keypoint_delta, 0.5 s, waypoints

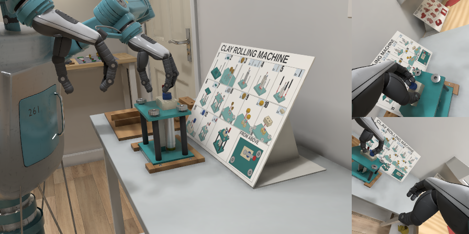R -172 129 664, 1 100 0, 100 -1 8, 47, tips 15 15 124, 24 78 125, 6 78 125. L -62 202 934, 0 100 0, -98 0 20, 27, tips 15 -25 124, 24 -68 125, 7 -68 125. Base. Camera 393, -2 29 96, 100 8 0

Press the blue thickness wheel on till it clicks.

R500500501505500500496500499t500500500i500500500m500500500 L500513500496501501505501499t500501500i500501500m500500501 B500500500
